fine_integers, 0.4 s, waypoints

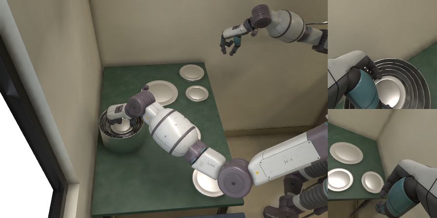R 602 -333 213, 0 0 -100, 100 0 0, 4, tips 21 41 153, 24 75 155, 8 54 93. L 909 269 113, 8 -21 -98, -95 -33 0, 51, tips 21 -9 154, 22 -107 156, 9 -55 84. Base. Camera 358 992 1141, 29 -62 -72, -90 -43 0
60225,-33327,21307,22221,22171,65,363,2124,4073,15333,2372,7527,15517,819,5425,9285,90941,26939,11326,24463,-17433,2765,5133,2127,-932,15385,2185,-10733,15551,851,-5477,8414,0,0,0

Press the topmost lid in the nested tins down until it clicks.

60208,-33327,21340,22220,22171,66,419,2178,3996,15355,2329,7525,15502,815,5418,9287,90952,26930,11876,24466,-17432,2769,5930,2110,-362,15301,2113,-11222,15473,851,-5477,9314,-4,-5,0
